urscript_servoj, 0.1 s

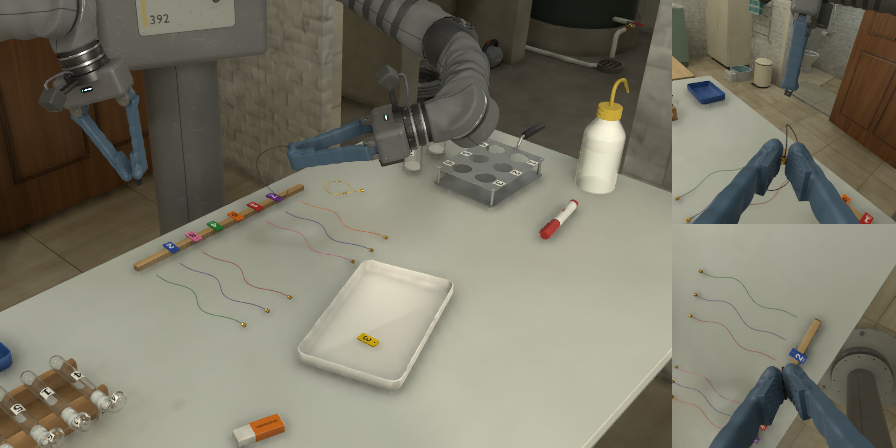R joints 90 57 -83 123 -116 93 -112, 465 -174 170, 16 27 -95, -47 -83 -31, 0. L joints 66 34 -63 70 -70 98 -112, 556 52 197, -33 -90 -27, -94 35 0, 4. Camera 1590 -315 753, -79 33 -52, 37 93 2
servoj([1.5721, 0.9955, -1.4463, 2.1531, -2.0271, 1.6292, -1.9469]) # right
rq_move(254) # right
servoj([1.1522, 0.5891, -1.0995, 1.2239, -1.2182, 1.7080, -1.9632]) # left
rq_move(247) # left

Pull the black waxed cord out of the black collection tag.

rq_move(255) # right
rq_move(255) # left
